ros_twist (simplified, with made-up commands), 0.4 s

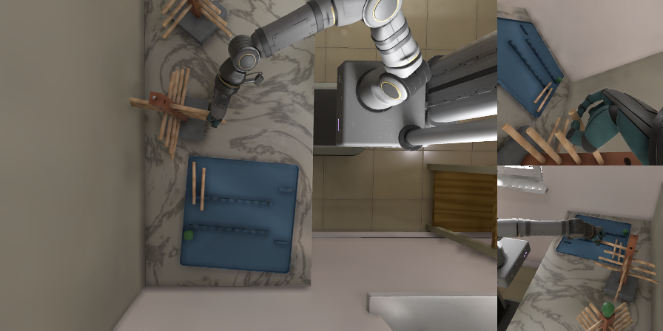R 601 110 273, 39 8 -92, 24 95 19, 2, tips 17 28 90, 18 47 92, 6 38 52. Base. Camera 516 226 1106, -3 3 -100, -100 -1 3

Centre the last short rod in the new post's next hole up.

twist: {linear: {x: 0.090, y: -0.015, z: -0.004}, angular: {x: -0.02, y: -0.01, z: 0.01}}
gripper: {position: 0.000}
thumb: {thumb_x: 0.003, thumb_y: 0.017, thumb_z: -0.012}
index: {index_x: 0.004, index_y: -0.013, index_z: -0.012}
middle: {middle_x: 0.000, middle_y: 0.000, middle_z: 0.000}
cmd_vel: {linear: {x: 0.000, y: 0.000}, angular: {z: 0.000}}
